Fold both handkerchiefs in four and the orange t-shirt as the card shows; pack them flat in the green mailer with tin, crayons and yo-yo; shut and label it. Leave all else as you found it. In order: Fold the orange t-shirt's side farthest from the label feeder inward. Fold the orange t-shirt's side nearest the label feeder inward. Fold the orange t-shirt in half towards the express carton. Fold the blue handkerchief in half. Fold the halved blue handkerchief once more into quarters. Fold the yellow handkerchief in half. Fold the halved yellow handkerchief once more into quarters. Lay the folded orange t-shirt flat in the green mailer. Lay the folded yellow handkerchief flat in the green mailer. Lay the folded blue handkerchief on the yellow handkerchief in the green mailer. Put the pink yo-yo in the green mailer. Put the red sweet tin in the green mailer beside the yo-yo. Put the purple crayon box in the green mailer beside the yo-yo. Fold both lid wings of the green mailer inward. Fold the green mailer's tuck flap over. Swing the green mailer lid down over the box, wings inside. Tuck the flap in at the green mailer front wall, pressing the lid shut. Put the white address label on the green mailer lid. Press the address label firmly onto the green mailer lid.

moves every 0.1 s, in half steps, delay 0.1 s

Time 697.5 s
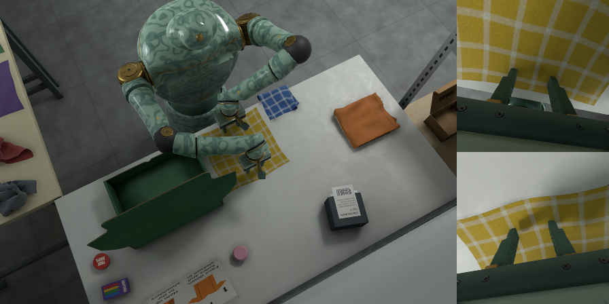C568 R506850373500600500412500453049e434787377 L483851416500600500412500453050e541759442

R498510500 L500506500
R498508502 L500506502
hold
hold
hold
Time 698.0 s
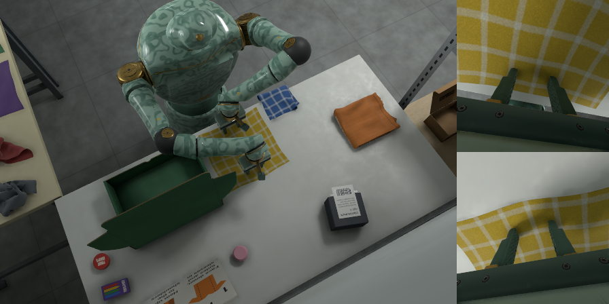C568 R506853373500600500412500453049e434789376 L483853416500600500412500453050e541760441

R500500500 L498502500
R500502500
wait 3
R500500500
R500502500
hold
hold
R498502502500500500495 L500504502500500500494
hold
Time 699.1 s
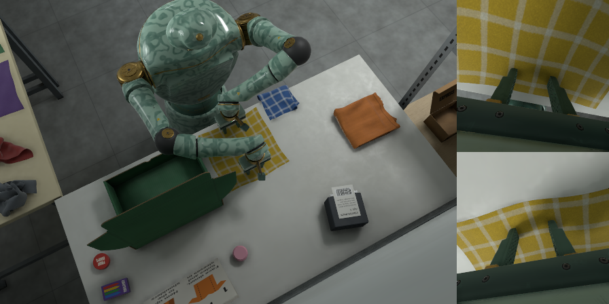C568 R506853373500600500412500453049e434789376 L483853416500600500412500453050e541760441

R500502500
hold
R500502500498500500493 L500504500500500500493
hold
hold
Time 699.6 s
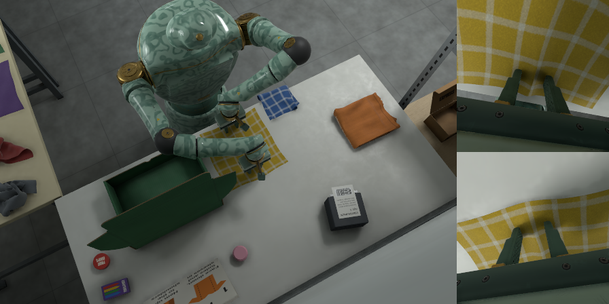C568 R506853373500600500412500453036e434789376 L483853416500600500412500453037e541760441

hold
R498502500500500502494 L500504500500500500494
hold
hold
hold
R500502500500500500494 L500504502500500500494
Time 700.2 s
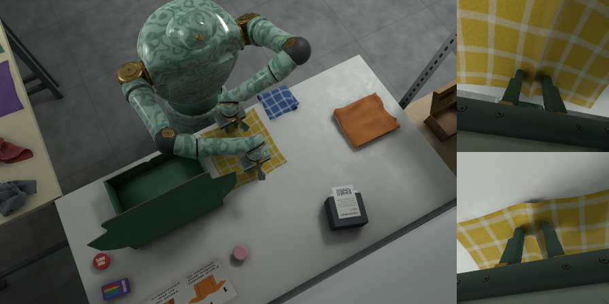C568 R506853373500600500411500453031e434789376 L483853416500600500411500453031e541760441

hold
hold
hold
R498502500498500500494 L498504500500500500493
hold
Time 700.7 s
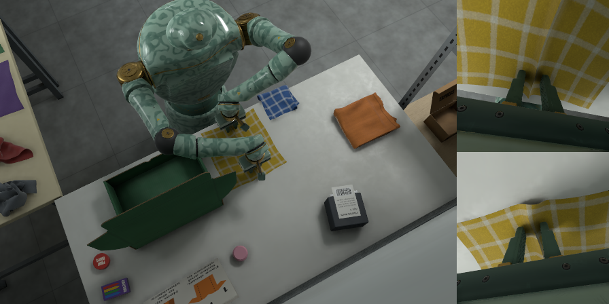C568 R506853373500600500411500453019e434789376 L483853416500600500411500454018e541760441

hold
hold
R500502498500500500493 L500504502500500500494
hold
hold
hold
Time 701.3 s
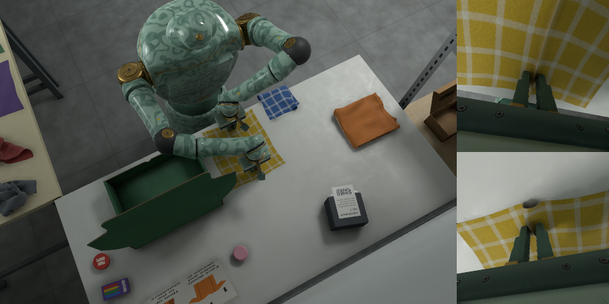C568 R506853373500600500412500453012e434789376 L483853416500600500411500454012e541760441

R498502500500500502494 L500504500500500500494
R498502500500500500494 L500504500500500500494
R500502500500500500495 L500504502500500500495
hold
hold
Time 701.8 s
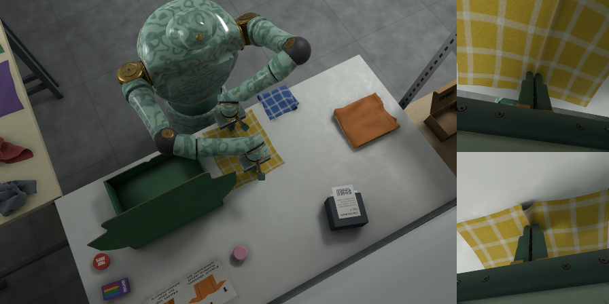C568 R506853373500600500412500453002e434789376 L483853416500600500411500454002e541760441

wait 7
R500486500 L500486500
R500468500 L500470502
R498458502 L498460502
R499460504 L499460504
R498460502 L498460502
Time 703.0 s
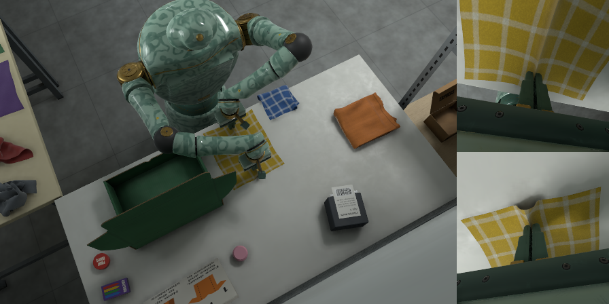C568 R506848373500600500412500453002e434786377 L483847416500600500411500454002e542757443

R501460504 L500460502
R501458506 L499458504
R501456506 L501456506
R501454508 L501454508
R502452510 L502454512e512490520
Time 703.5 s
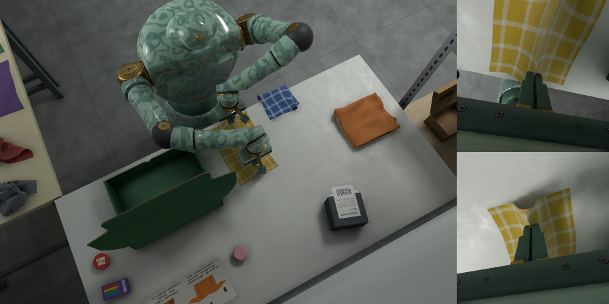C568 R506837374500600500412500453002e434780378 L483836417500600500411500454002e542751449

R503454514 L503454514e519502515
R504458513 L504458513e523506512
R506466513 L506466513e518508509
R507472515 L507474515e514502512
R507482517 L509482517502500498500e512500512
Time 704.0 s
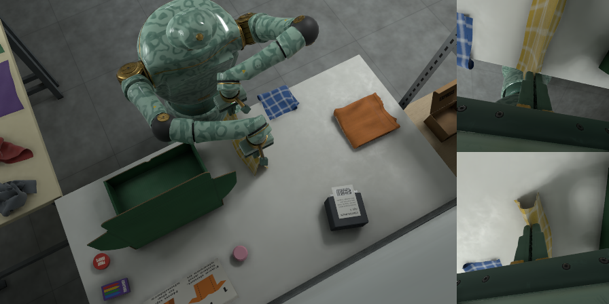C568 R507825377500600500412500453002e435773382 L485824420500600500411500453002e547751454

R510486519500500498500 L509486517e512502510
R514488520501500496500 L514490520502500498500e516508509
R518490521 L516490521502500498500e517504513
R521490525502500498500 L521490525502500498500e516498521
R523490526 L523490528501500496500e517496525
